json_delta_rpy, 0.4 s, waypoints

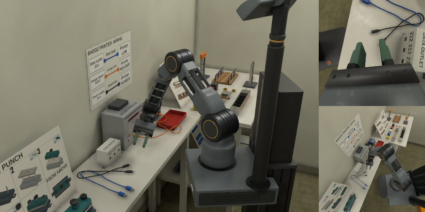R 377 -212 110, 31 71 -63, 95 -18 26, 34. Base. Camera 390 1293 978, -6 -91 -41, -100 7 0

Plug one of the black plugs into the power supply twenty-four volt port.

{"arm": {"position": {"x": -3.2, "y": 37.6, "z": -2.5}, "rotation": {"roll": -8.4, "pitch": 4.6, "yaw": 30.0}}, "base": {"forward": 0.2, "left": 0.0, "turn_left": 0.0}}
